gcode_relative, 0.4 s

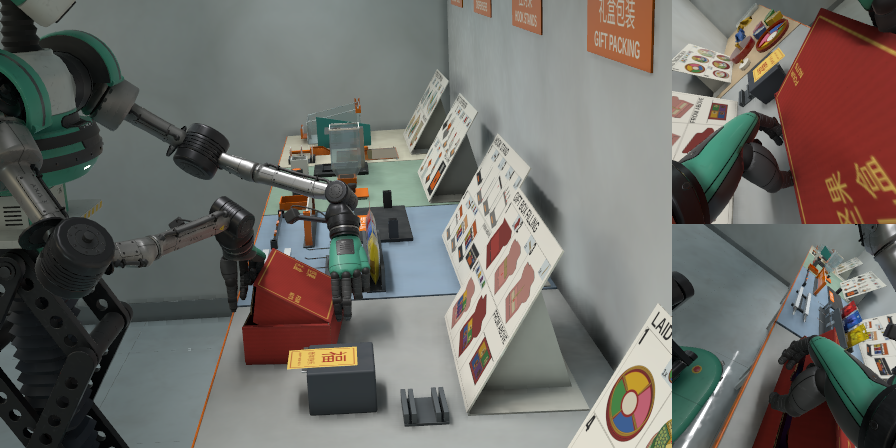R 334 33 96, -7 3 -100, -1 100 3, 45, tips 15 17 124, 24 77 125, 6 77 125, -9 40 66, -21 39 59. L 536 55 59, 0 0 -100, -11 99 0, 45, tips 14 -16 124, 23 -76 125, 7 -77 126, -9 -40 66, -21 -39 59. Base. Camera 677 -1645 697, -8 96 -26, 100 7 -6

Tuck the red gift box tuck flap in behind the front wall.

T1 G91 G1 X-12.7 Y0.6 Z-19.9 A0.0 B0.0 C0.0 S45.1
T1 M100 (little) -0.8 0.4 1.4
T2 G91 G1 X0.0 Y0.0 Z0.0 A0.0 B0.0 C0.0 S46.8
T2 M100 (thumb) 0.9 -0.5 1.1
T2 M100 (index) 1.0 -0.3 -0.5
